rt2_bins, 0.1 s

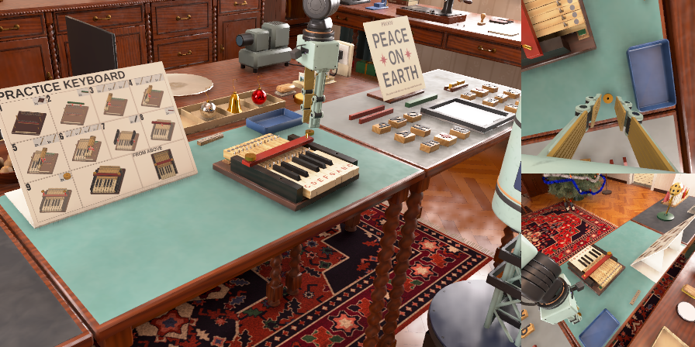R 327 -620 58, 1 0 -100, -35 -94 -1, 36. Base. Camera 1451 386 624, -60 -66 -45, -75 66 3

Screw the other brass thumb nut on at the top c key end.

0 128 128 128 128 128 128 202 128 128 128
